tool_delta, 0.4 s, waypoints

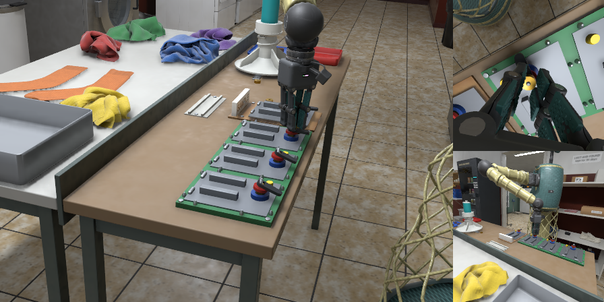R 184 451 1162, 1 100 0, -88 1 -47, 17. Camera 515, 2 42 91, 100 -5 0

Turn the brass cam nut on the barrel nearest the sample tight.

R500500500500500595483
